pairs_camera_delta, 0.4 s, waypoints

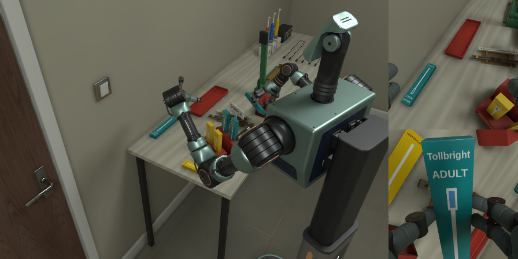R 332 -134 1760, -54 65 53, -83 -33 -44, 35, tips 0 -26 145, 12 25 147, -12 26 147. L -47 -142 1502, 12 -8 99, 98 17 -10, 122, tips 0 70 145, 12 -69 147, -12 -69 147. Base. Camera 1130, 0 -79 -61

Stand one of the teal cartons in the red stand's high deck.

R: position x=+27 y=-72 z=+17 rotation rx=-17.4 ry=+10.4 rz=+27.3 grip=-15 thumb thumb_x=+0 thumb_y=+11 thumb_z=-3 index index_x=+0 index_y=-9 index_z=-2 middle middle_x=+0 middle_y=-8 middle_z=-2 | L: position x=+0 y=+0 z=+0 grip=+1 thumb thumb_x=+0 thumb_y=+1 thumb_z=+0 index index_x=+0 index_y=+0 index_z=+0 middle middle_x=+0 middle_y=-1 middle_z=+0 | base forward=+0 left=+0 turn_left=+0.0
